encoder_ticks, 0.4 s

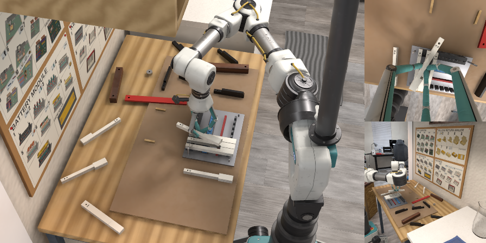R joints 106 72 -93 131 -84 93 -1, 355 -242 101, 1 0 -100, -50 -87 -1, 8, tips 0 -14 198, 6 7 197, -6 7 197. Torso joints 279. Base. Camera 367 888 1513, 3 -64 -77, -100 -3 -1
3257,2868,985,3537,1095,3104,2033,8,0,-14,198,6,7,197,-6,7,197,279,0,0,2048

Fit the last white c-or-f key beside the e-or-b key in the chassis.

3219,3014,982,3621,1060,3096,1759,0,0,-4,195,1,-1,195,0,0,194,279,0,0,2048
